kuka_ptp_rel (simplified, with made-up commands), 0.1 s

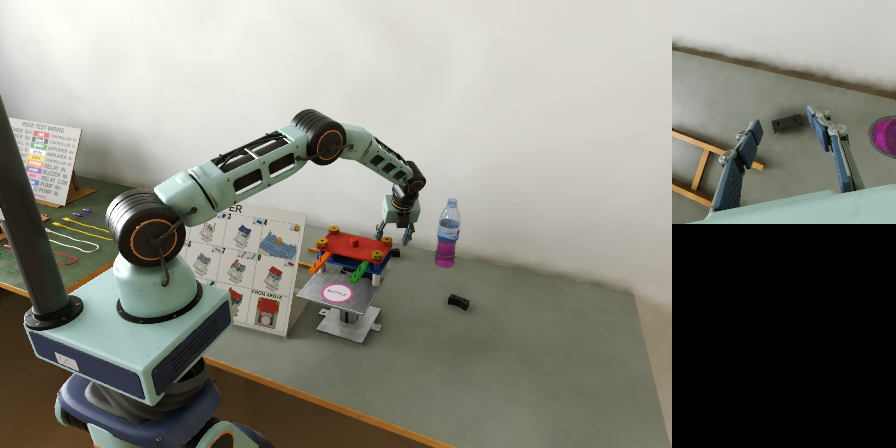R joints 31 69 9 55 21 44 108, 719 -238 63, 38 22 -90, 49 -87 -1, 70. Torso joints 372. Base. Camera -457 -562 743, 81 35 -46, 40 -92 0

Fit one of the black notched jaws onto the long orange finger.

PTP_REL {A1 0.08, A2 0.48, A3 0.05, A4 -0.18, A5 0.04, A6 -0.23, A7 -0.23}
